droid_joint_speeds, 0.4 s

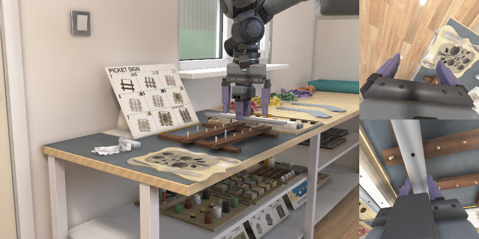R joints 69 43 -111 112 -61 -27 1, 326 -200 73, -1 0 -100, 44 90 0, 42. L joints 93 68 -125 135 -66 -21 52, 278 305 182, 0 0 -100, 98 -18 0, 94. Torso joints 592. Base. Camera 195 1369 354, 24 -95 -19, -97 -24 0

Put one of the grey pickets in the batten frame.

[0.01, -0.03, -0.07, -0.05, 0.08, 0.01, -0.03, 0.69, 0.01, 0.00, 0.00, 0.01, -0.01, 0.00, 0.01, 0.00, -0.003, 0.000, 0.000, 0.000]
